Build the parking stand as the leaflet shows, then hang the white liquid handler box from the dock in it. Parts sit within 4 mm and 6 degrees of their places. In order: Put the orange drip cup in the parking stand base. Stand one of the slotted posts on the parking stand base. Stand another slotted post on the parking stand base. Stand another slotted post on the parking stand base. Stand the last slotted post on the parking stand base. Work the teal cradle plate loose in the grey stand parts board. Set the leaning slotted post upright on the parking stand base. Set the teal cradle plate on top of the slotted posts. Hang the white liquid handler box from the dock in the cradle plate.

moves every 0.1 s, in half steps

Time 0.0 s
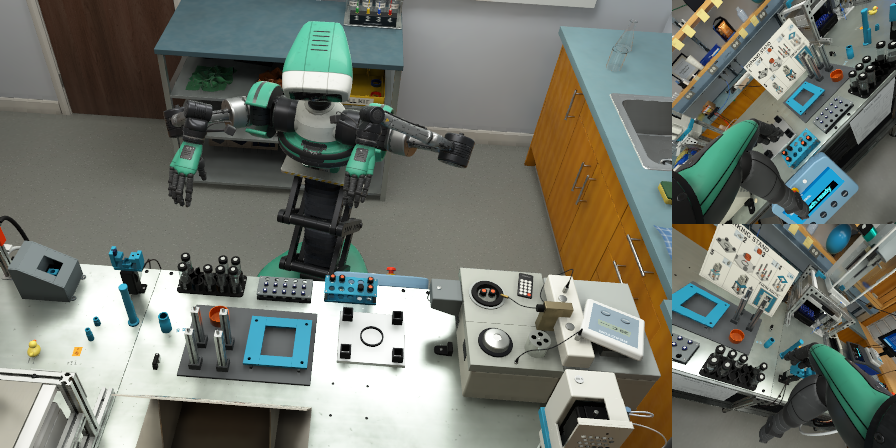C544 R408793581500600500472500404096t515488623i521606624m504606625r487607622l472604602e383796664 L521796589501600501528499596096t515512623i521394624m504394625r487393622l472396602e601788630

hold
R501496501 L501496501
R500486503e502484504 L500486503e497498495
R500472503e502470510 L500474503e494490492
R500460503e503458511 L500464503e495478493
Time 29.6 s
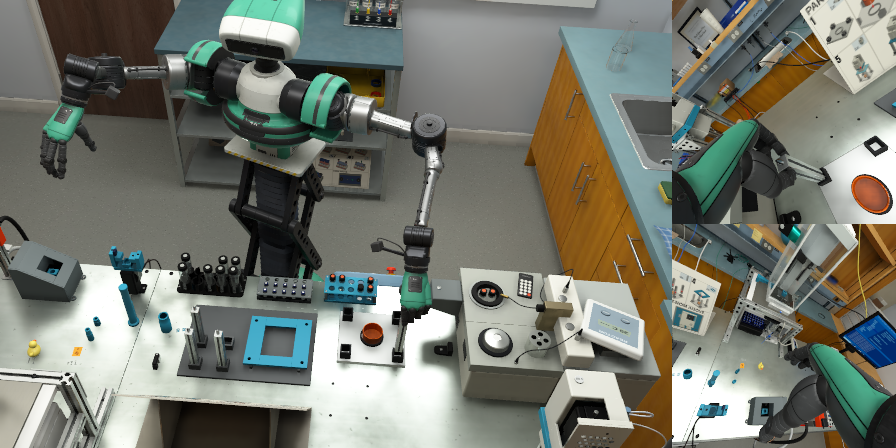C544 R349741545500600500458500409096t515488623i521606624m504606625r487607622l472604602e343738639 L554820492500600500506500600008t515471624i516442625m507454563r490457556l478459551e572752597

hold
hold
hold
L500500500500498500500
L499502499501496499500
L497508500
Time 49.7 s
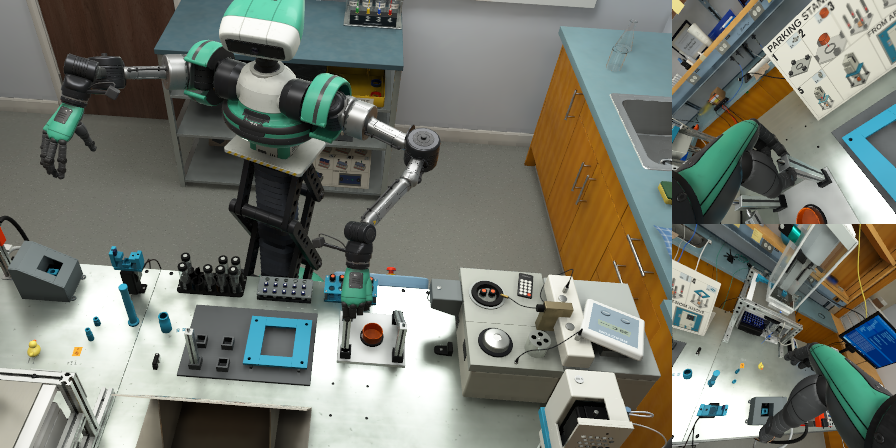C544 R349741545500600500458500409096t515488623i521606624m504606625r487607622l472604602e343738639 L518819494500600500506500600008t515472624i516442626m507455563r490458556l478459551e567757588

hold
L501504501
L504510501500498500500
L504514501
L500514500500498500500
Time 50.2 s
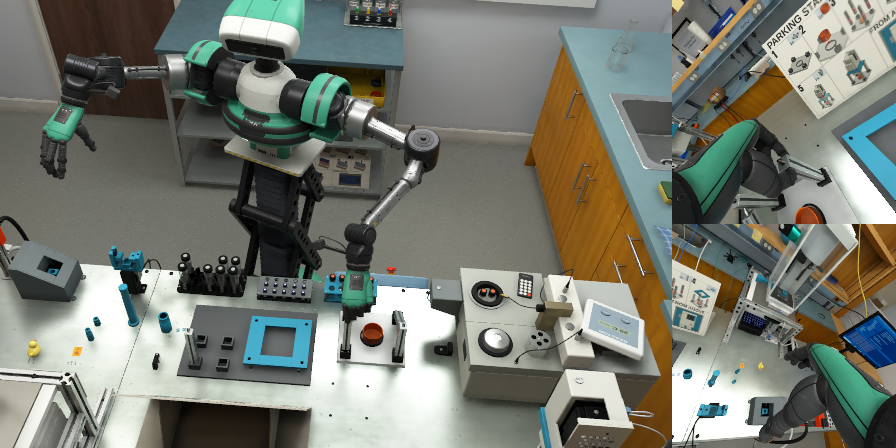C544 R349741545500600500458500409096t515488623i521606624m504606625r487607622l472604602e343738639 L518821494500600500505500600008t515472624i516442626m507455563r490458556l478459551e567758588

L500516500
L500520500
L500526500
L500530500
L500526500
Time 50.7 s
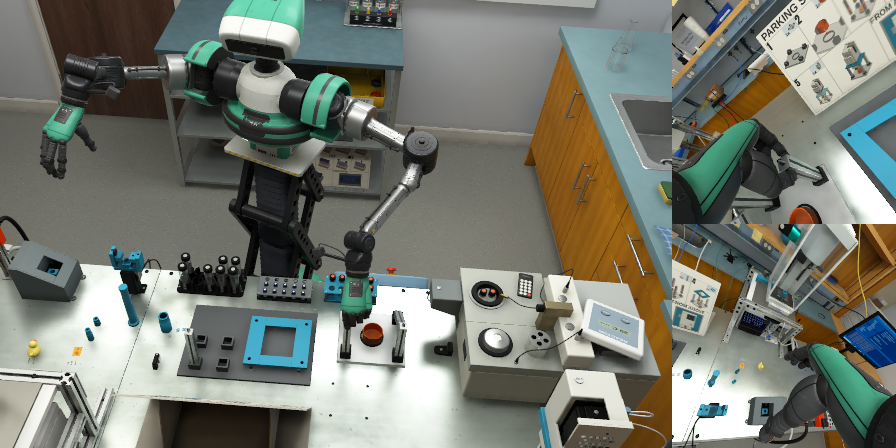C544 R349741545500600500458500409096t515488623i521606624m504606625r487607622l472604602e343738639 L518828493500600500504500600008t515472624i516442626m507455563r490458556l478459551e566759587

L499518501
hold
hold
L501502501
hold
Lt502485496i502514495r500499500
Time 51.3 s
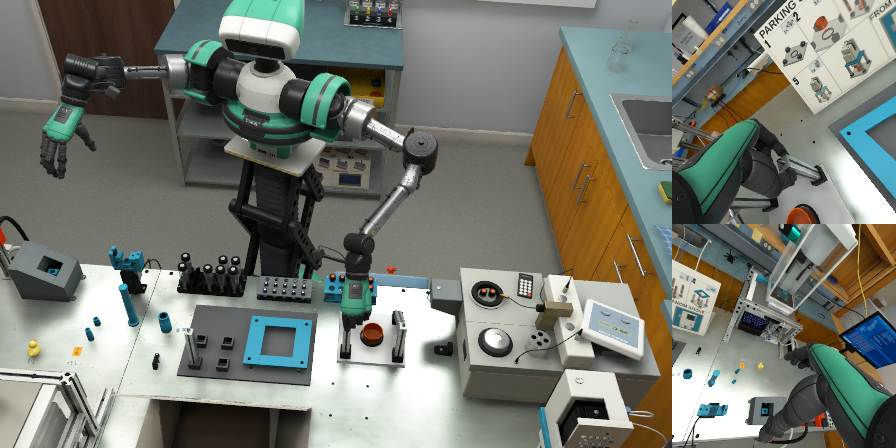C544 R348741546500600499458500409096t515488623i521606624m504606625r487607622l472604602e343738639 L518829494500600500504500600008t515472624i516442626m507455563r490458556l478459551e566760587

L500500500t501495499i501505499
L500494500t500501500i500499500r500501500
L500482500t500501500i500499500r500501500
L500466500t500502500i500499500
L494444500t500502500i500498500
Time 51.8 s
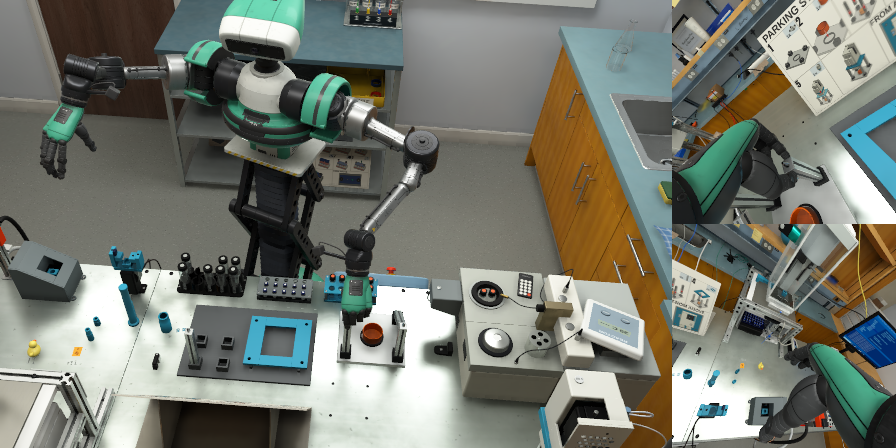C544 R349741545500600500458500409096t515488623i521606624m504606625r487607622l472604602e343738639 L518824494500600500504500600011t515474624i516440626m507455563r490458556l478459551e566759587

L484430500t500505500i499493499m500500502r500500501l500501501
L453442496t500510500i499486499m500501505r500502503l500501503
L420464491t500513500i499484500m500501503r500501506l501502506
L403486486t500508500i500489500m500502505l501501505e459522450
L396498485t500502500m499500506r500500503e450518445
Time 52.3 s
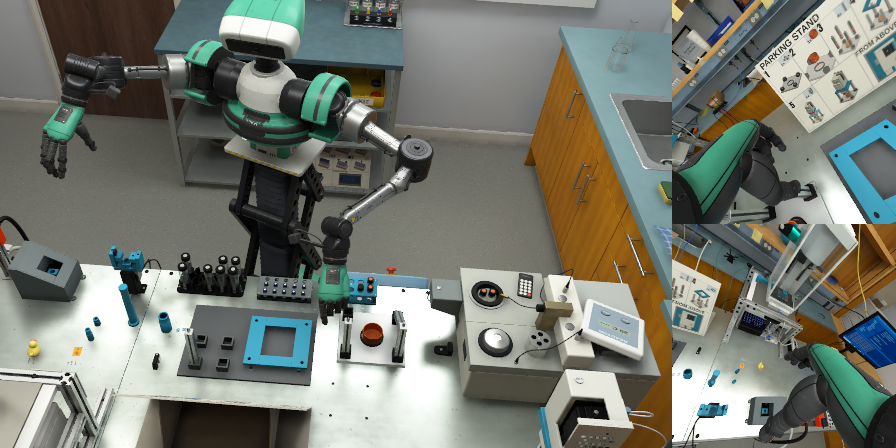C544 R349741546500600500458500409096t515488623i521606624m504606625r487607622l472604602e343737639 L501814492500600500505500600032t515487624i515423626m507457569r490460562l479461556e561761581

L394500486500502500500t500498500m499500506r500500502l500500502e441520443
L395500489r500500502e437526447
L396500488r500500502l500500502
L396500488r500500502
L396500488
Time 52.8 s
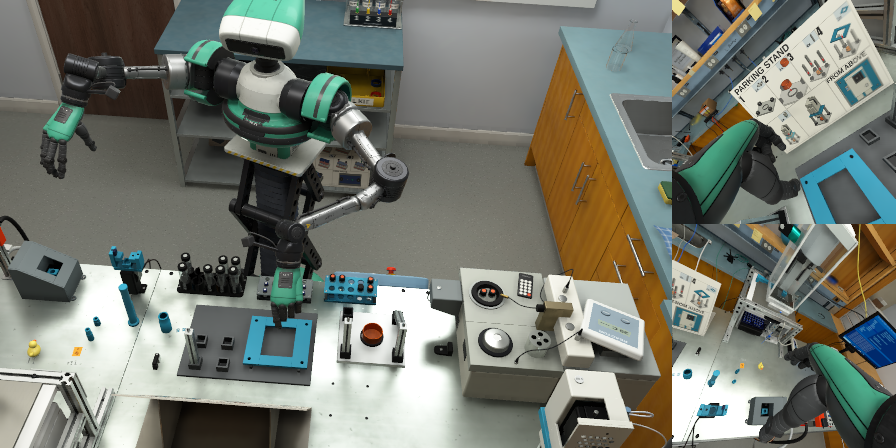C544 R349741546500600499458500409096t515488623i521606624m504606625r487607622l472604602e343737639 L472814488500600501505499600030t515485624i515422625m506457574r490460565l478461559e544767567

L396502488499502499500r500500501l501500501
L396502488
L396500488
L397502489e409500476
L396502491e407494481
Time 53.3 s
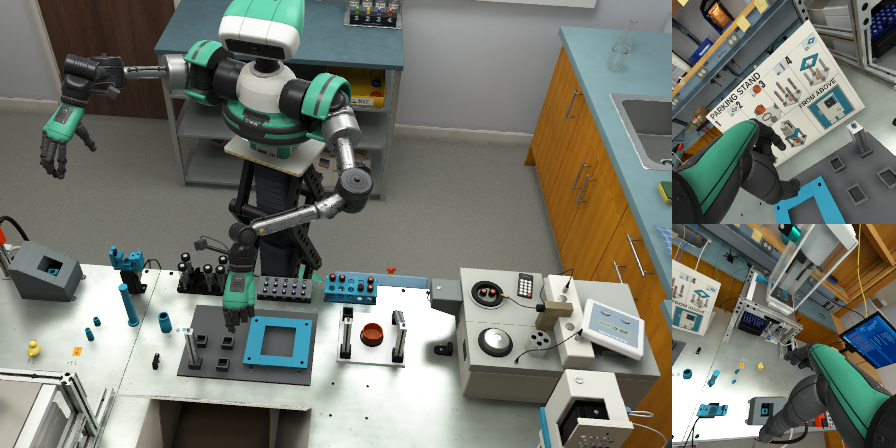C544 R348741545500600500458500409096t515488623i521606624m504606625r487607622l472604602e343738639 L447815485500600501506499600030t515485624i515422625m506457574r490460566l479461560e520770558

L396504493
L401508497
L414512501
L429512501
L449510503
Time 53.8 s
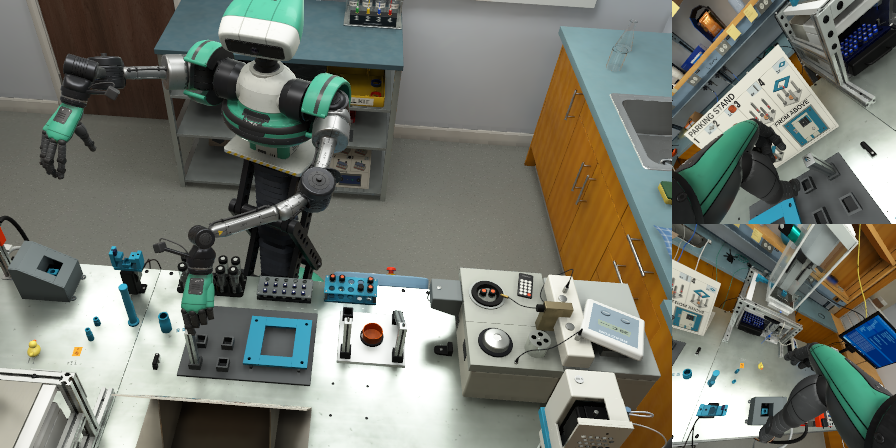C544 R348741545500600500458500409096t515488623i521606624m504606625r487607622l472604602e343738639 L421818484500600501506499600030t515485624i515422625m506457574r490460566l479461560e495769557

L465506503
L480504501
L489502501
hold
hold
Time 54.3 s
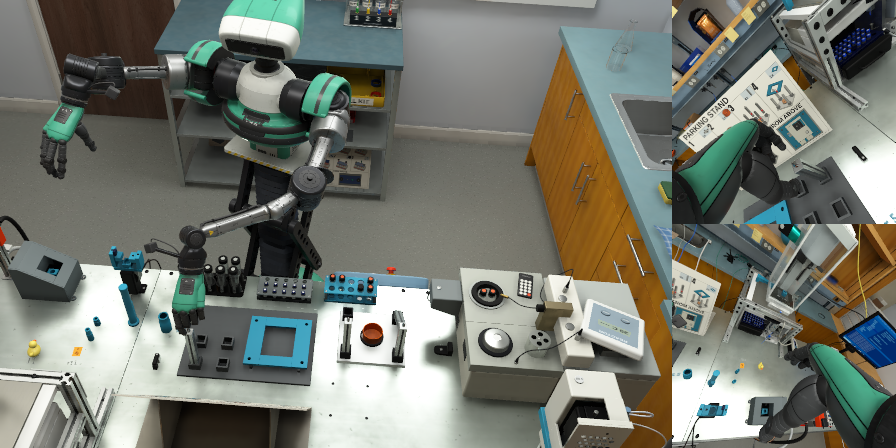C544 R348741545500600500458500409096t515488623i521606624m504606625r487607622l472604602e343738639 L417818485500600500506500600030t515485624i515422625m506457574r490460566l479461560e489769558

L500500500
hold
L500502500t500497500i500503500
L501512499t500495500i500505500
L501526499t500495500i500505500
L500542497t500495500i500505500
L501548496t500496500i500505500
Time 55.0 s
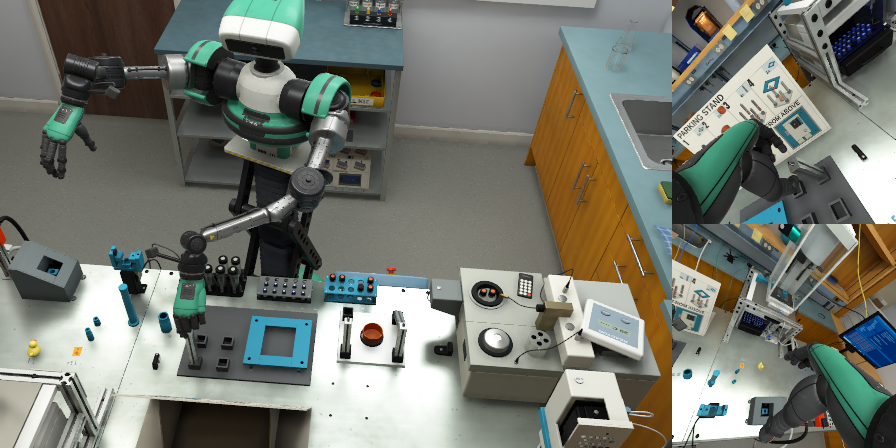C544 R349741546500600500458500409096t515488623i521606624m504606625r487607622l472604602e343738639 L417824484500600500506500600022t515479625i515427625m506457574r490460566l479461560e488772559

L501540496t500496500i500505500
L501528499t500496500i500505500
L500512500t500495500i500505500
L500504500499500501500t500495500i500505500
Lt500495500i500505500
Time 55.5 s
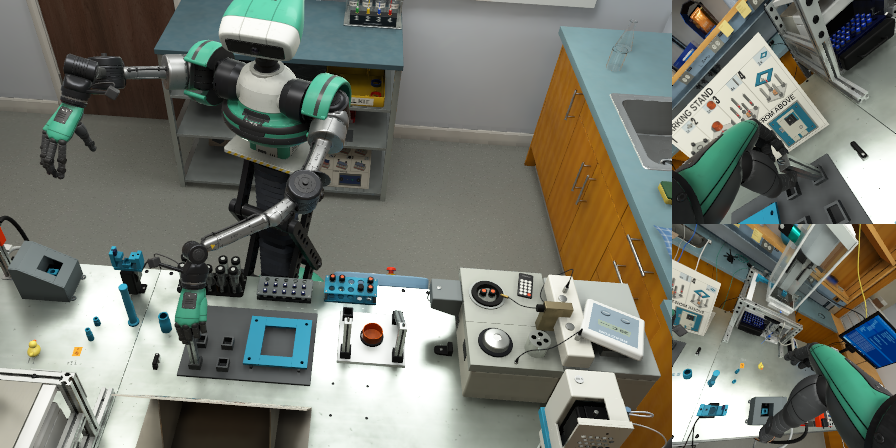C544 R348741545500600500458500409096t515488623i521606624m504606625r487607622l472604602e343738639 L417830483500600500506500600012t515472625i516435626m506457574r490460566l479461560e487774560

Lt500495500i500506500
Lt500495500i500506500
Lt500497499i500504499
Lt501490497i502510497m500500499r500500498l500500498
Lt502483494i503516494m500500497r500500497
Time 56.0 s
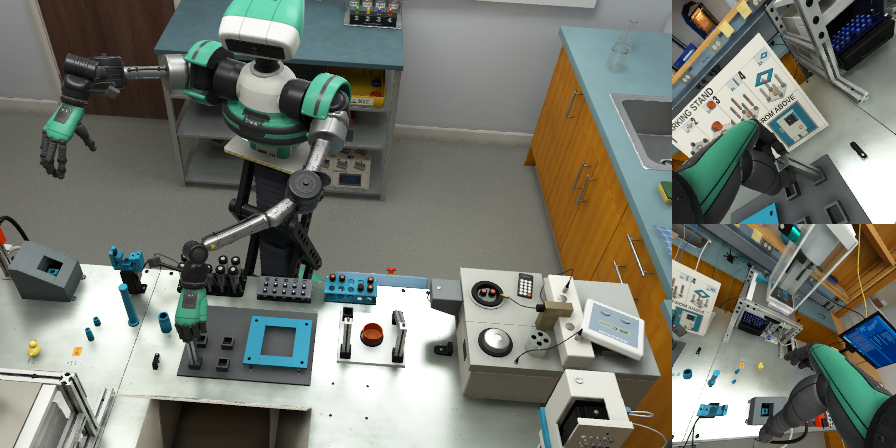C544 R348741546500600500458500409096t515488623i521606624m504606625r487607622l472604602e343738639 L417831483500600500506500600007t515470625i516439626m506457574r490460566l479461559e487774560

Lt502480493i503518493r500500497l501500497
Li503519493m500500497r500500497
L500490500m500500497r500500497l501499497
L500476500i502519493m500500497r500500497
L501456501t502481494m501500497r500500497l500500498e511478491
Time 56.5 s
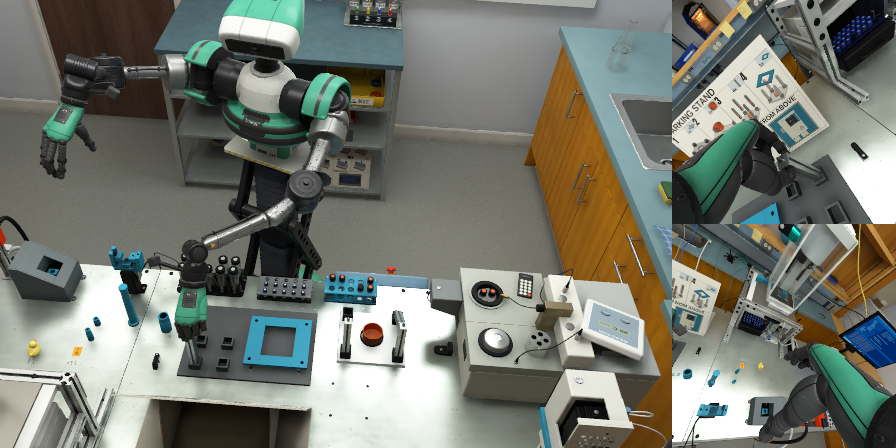C544 R348741545500600500458500409096t515488623i521606624m504606625r487607622l472604602e343738639 L417829483500600500506500600005t515468624i518439626m506457569r490460561l479460555e488774559

L504436504m501500497r500499497l500500498e518470489
L525430511
L552440522m500500497r500499498l500499498
L578464532
L593484537
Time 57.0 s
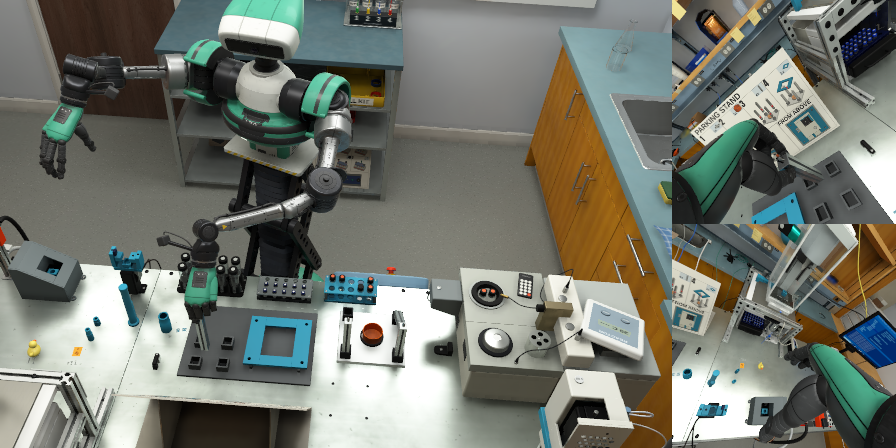C544 R348741546500600500458500409096t515488623i521606624m504606625r487607622l472604602e343737639 L424814487499600499506501600005t515468624i516439626m507456565r490459557l479459552e503769556

L599496540m500499499r500499499l500499499
L600500541e610498515
L599500540
L597502541
L599502542
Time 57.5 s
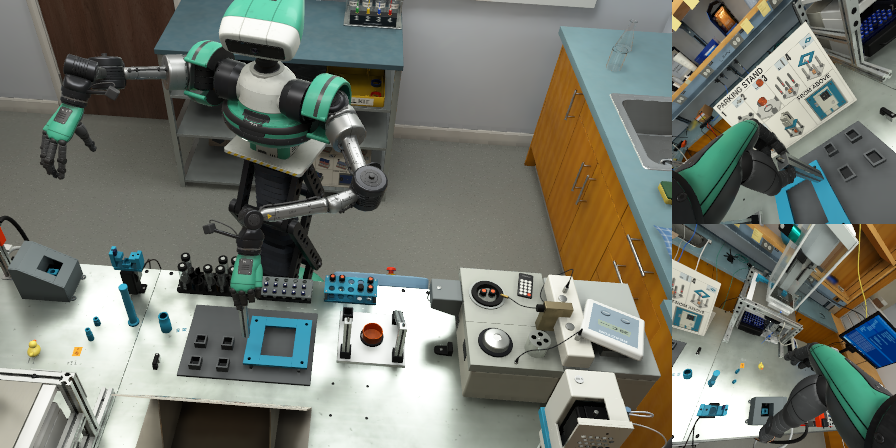C544 R348741545500600500458500409096t515488623i521606624m504606625r487607622l472604602e343738639 L453813498499600499506501600006t515468624i516439626m507456563r490458556l478458551e532769561

L600502541
L600500541
L599500540
L599500540
L599500540
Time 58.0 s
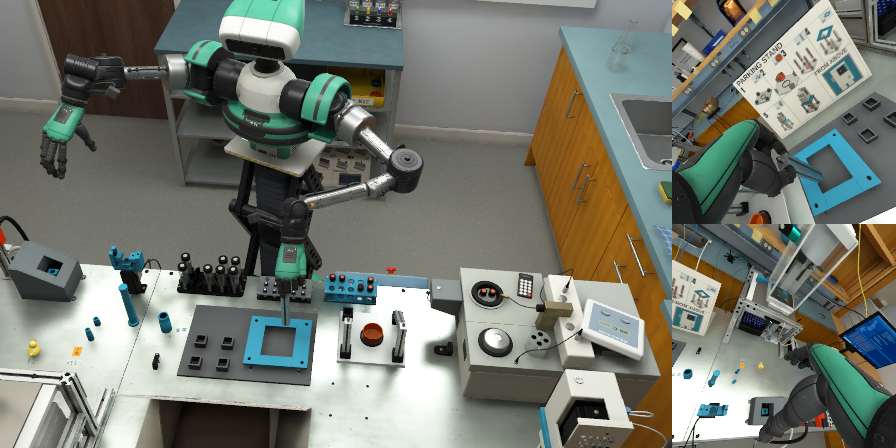C544 R349741545500600500458500409096t515488623i521606624m504606625r487607622l472604602e343738639 L479813509500600499506501600006t515468624i516439626m507456563r490458556l478458551e556764576

L599500542
L599500542
L597498538501500499500
L594498538
L584500535
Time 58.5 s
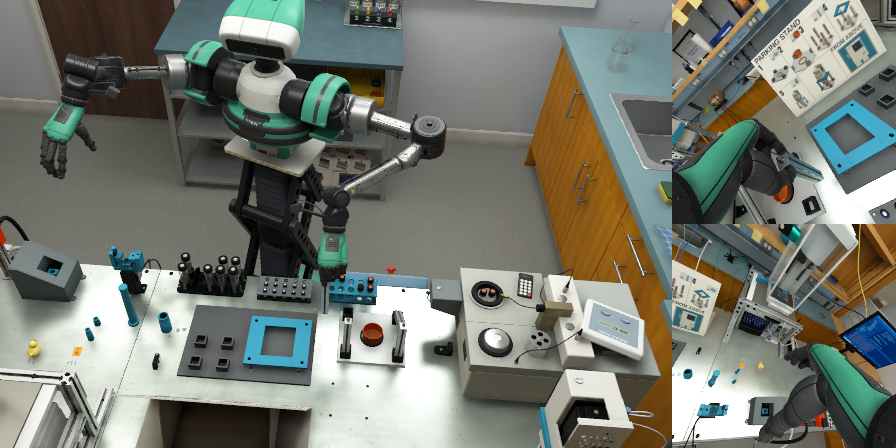C544 R349741546500600500458500409096t515488623i521606624m504606625r487607622l472604602e343738639 L503813519500600499506501600006t515468624i516439626m507456563r490458556l478458551e572751598

L573502530e522466568
L557506524
L541512517
L526520510
L513518503
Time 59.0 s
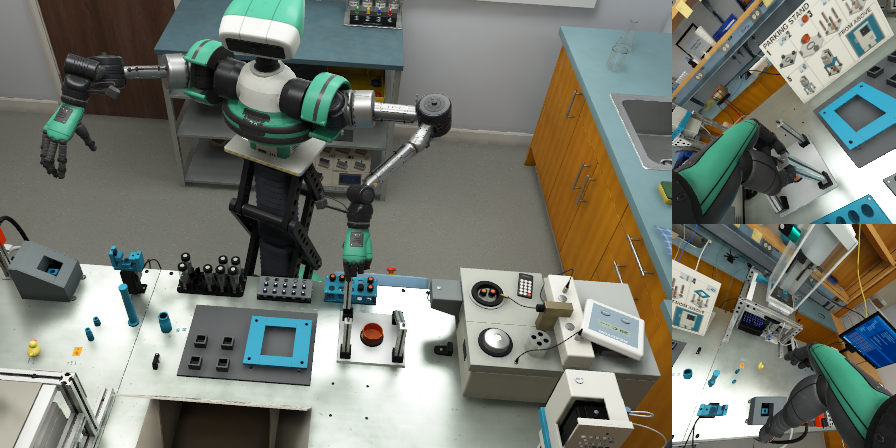C544 R349741546500600500458500409096t515488623i521606624m504606625r487607622l472604602e343737639 L519816526500600500506500600006t515468624i516439626m507456563r490458556l478458551e576744611

L506514502
L501508501
L500504500
hold
hold
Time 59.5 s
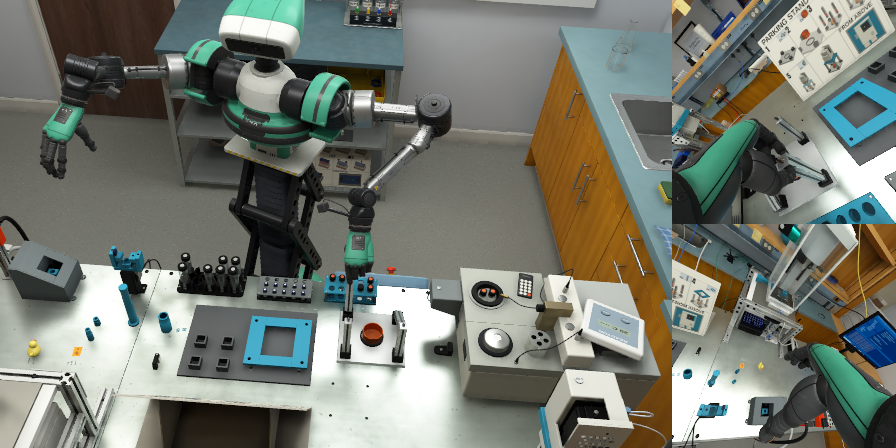C544 R349741546500600500458500409096t515488623i521606624m504606625r487607622l472604602e343737639 L520819526500600500506500600006t515468624i516439626m507456563r490458556l478458551e576744611

Lt504481494r499499499
hold
L500500503
L502502504499498501500
L502506504
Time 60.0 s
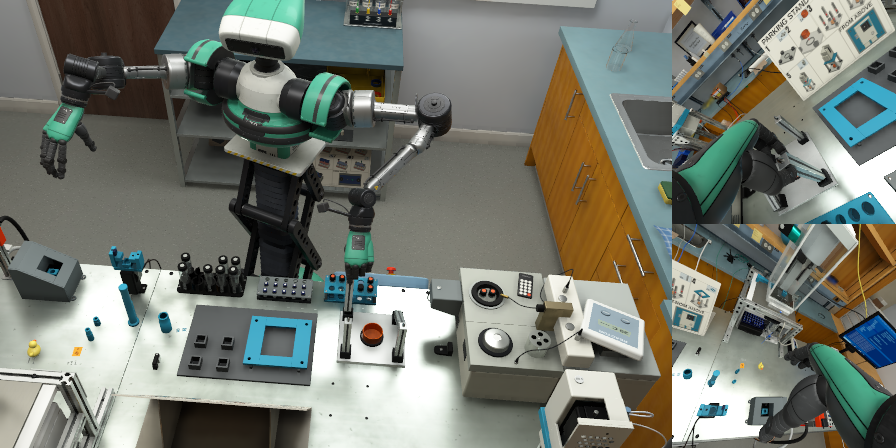C544 R349741545500600500458500409096t515488623i521606624m504606625r487607622l472604602e343737639 L520819526500600500506500600006t517468624i516439626m507456563r490457556l478458551e576744611

L502506504496496502500
L500508503t501481494
L500512503
L499516501
L500518500
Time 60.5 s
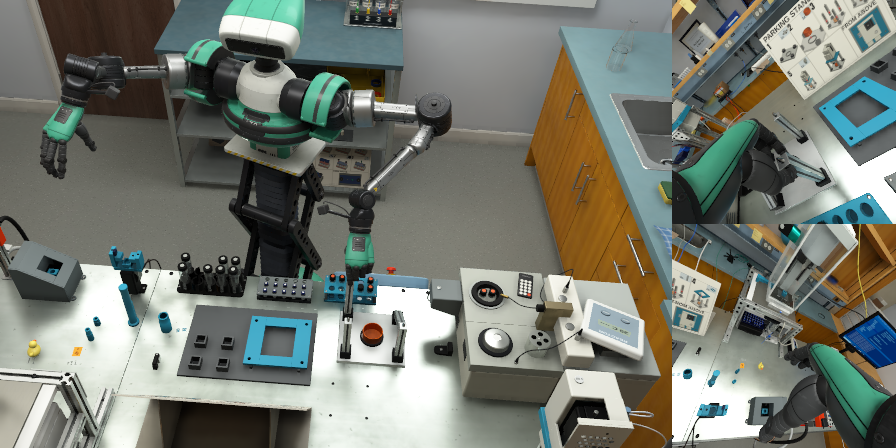C544 R349741546500600500458500409096t515488623i521606624m504606625r487607622l472604602e343737639 L520822527499600498504502600006t516468624i516439626m507456563r490457556l478458551e576744611

L500522500
L501530501
L500530500
L500522500
L500512500
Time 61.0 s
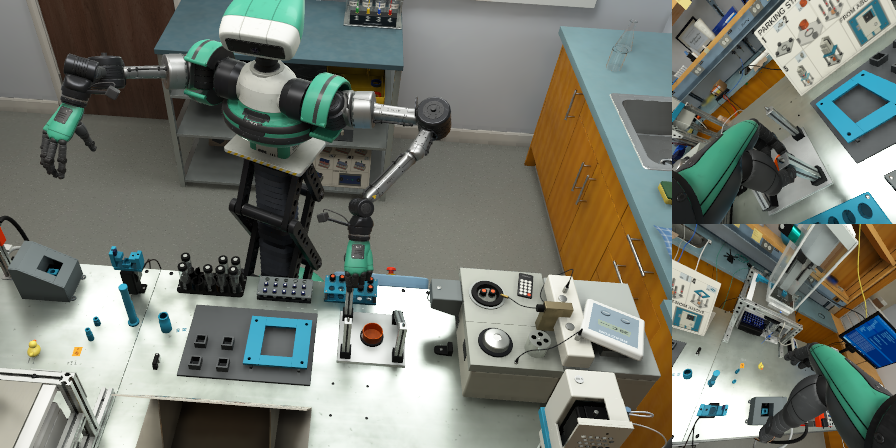C544 R349741545500600500458500409096t515488623i521606624m504606625r487607622l472604602e343737639 L520829527499600498504502600006t516468624i516439626m507456563r490457556l478458551e576746609

hold
hold
hold
hold
L500500500t501490497i501510497
L501496501t500499500i500500501
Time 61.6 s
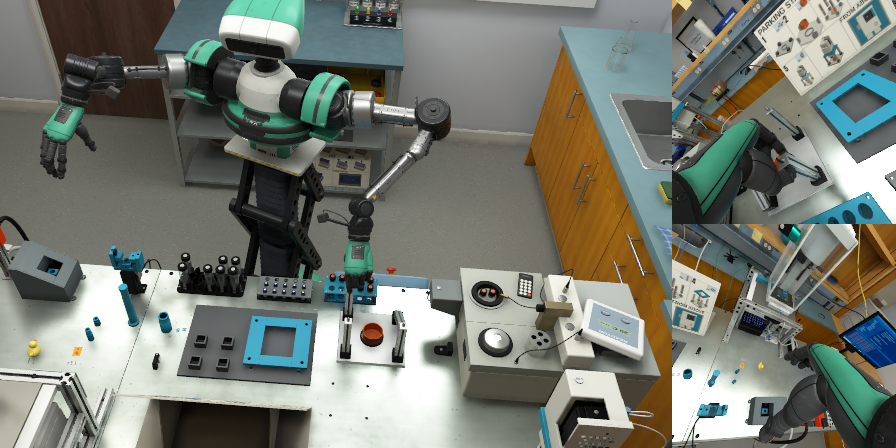C544 R349741546500600499458500409096t515488623i521606624m504606625r487607622l472604602e343737639 L520829527499600498504502600006t516468624i516439626m507456563r490457556l478458551e576746609

L501482501t500501500i500499500
L500466500t500502500i500499499
L497442500t500502500i500499499
L489428501t500502500i500498500
L457440494t500507500i500492500m500500502r500501504l500501503
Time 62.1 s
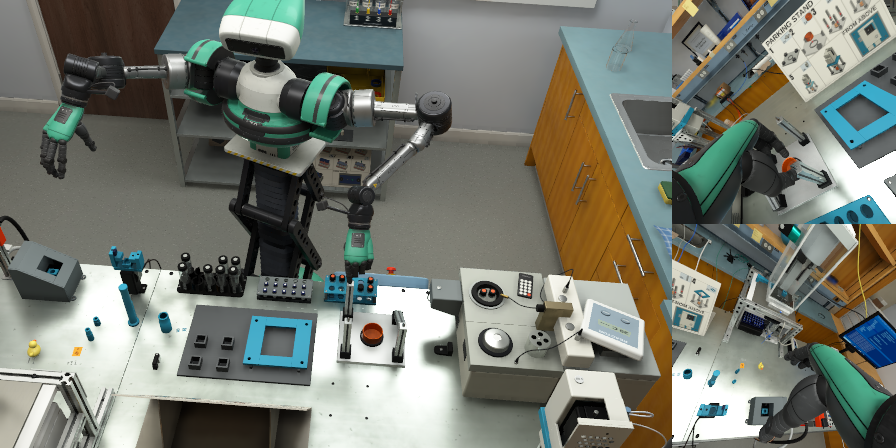C544 R349741546500600499458500409096t515488623i521606624m504606625r487607622l472604602e343737639 L519816526499600497504503600011t515472625i516435626m507455563r490457556l478458551e576743612

L421468486t500512500i500487500m500501507
L403496480503502500500t500514500i500485500m500502508r500502507l501502506
L398516479m499500507l500501503
L401536482501502499500r500499503l500500503
L410552484m500499502r500500502l500500502
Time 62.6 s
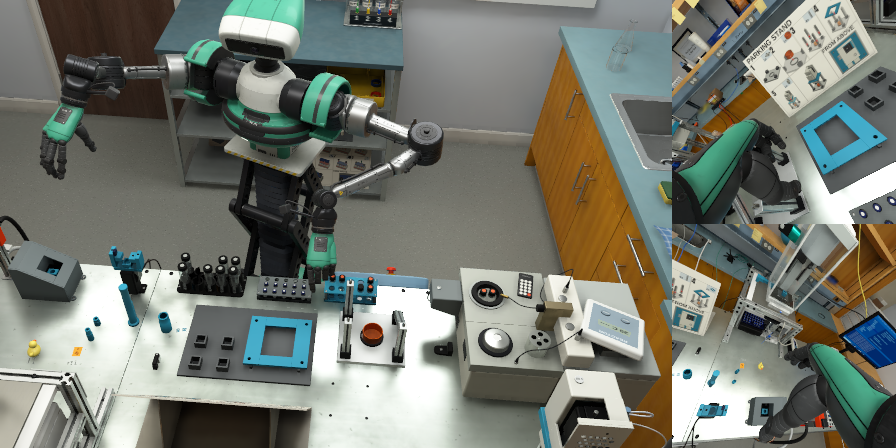C544 R348741545500600500458500409096t515488623i521606624m504606625r487607622l472604602e343737639 L493819522500600499505501600034t515487625i516419626m506456573r490459563l478460557e569754592

L423570488r500500502
L433580491500502500500m500500501
L439586491r500501501l501500501
L441584491e448548456
L454580491r500500501
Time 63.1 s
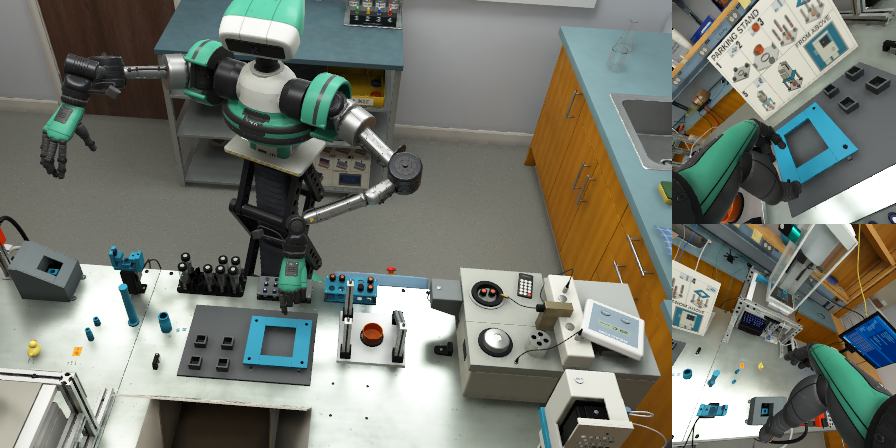C544 R349741546500600499458500409096t515488623i521606624m504606625r487607622l472604602e343737639 L476841519500600500506500600035t515487625i516419626m506456574r490460566l479460559e556769577

L468568493
L484554500
L494538500500500500500l500501500
L499524501
L500512500
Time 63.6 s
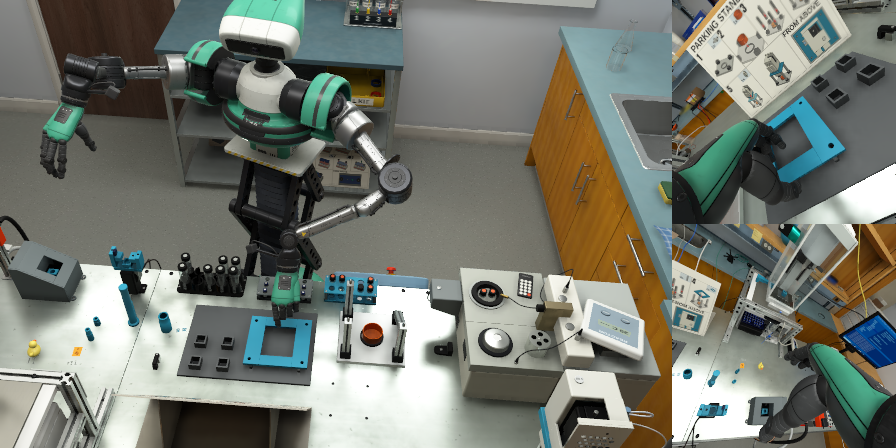C544 R349741546500600499458500409096t515488623i521606624m504606625r487607622l472604602e343738639 L472852518500600500506500600035t515487625i516419626m506456574r490460566l479461559e550776574

L500506500
hold
hold
hold
L501510501t500495500i500505500
L501522501
